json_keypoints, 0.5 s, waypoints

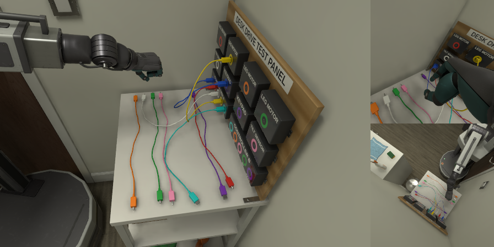R 602 361 182, 5 31 -95, 76 61 23, 10, tips 15 27 122, 15 68 123, 6 36 87, -9 31 79, -18 32 70. Base. Camera 803 -301 644, -8 69 -72, 99 13 2
{"arm": {"points": [597.0, 323.8, 295.9, 591.1, 351.8, 178.4, 613.9, 370.0, 185.4], "thumb": [15.1, 27.1, 122.0], "index": [15.2, 67.7, 122.9], "middle": [6.5, 36.3, 87.0], "ring": [-8.6, 31.0, 78.5], "little": [-18.3, 31.9, 70.3]}, "base": [0.0, 0.0, 0.000]}

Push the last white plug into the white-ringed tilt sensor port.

{"arm": {"points": [564.5, 319.9, 168.6, 536.1, 385.7, 71.2, 564.7, 392.7, 72.1], "thumb": [15.3, 27.5, 121.6], "index": [14.8, 68.4, 123.0], "middle": [6.5, 36.4, 87.2], "ring": [-8.6, 30.9, 78.1], "little": [-18.0, 32.0, 70.7]}}
